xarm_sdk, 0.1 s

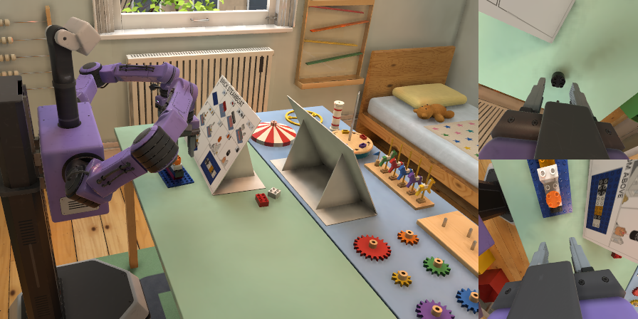R 377 -116 144, 1 1 -100, 100 7 1, 44. L 439 306 49, 0 0 -100, -95 -32 0, 50. Base. Camera 6 -1394 889, 35 79 -50, 93 -37 6
right.set_servo_cartesian([376.7, -115.9, 144.3, 179.5, -0.3, 94.1])
right.set_gripper_position(400)
left.set_servo_cartesian([438.7, 305.8, 48.5, 179.9, -0.1, -71.4])
left.set_gripper_position(455)
base.move(0.0, 0.0, 0.0)

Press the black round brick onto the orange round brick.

right.set_servo_cartesian([376.0, -187.4, 144.1, 179.9, 0.1, 94.2])
left.set_servo_cartesian([438.8, 305.8, 48.6, 180.0, -0.1, -71.4])
base.move(0.1, 0.0, 0.0)
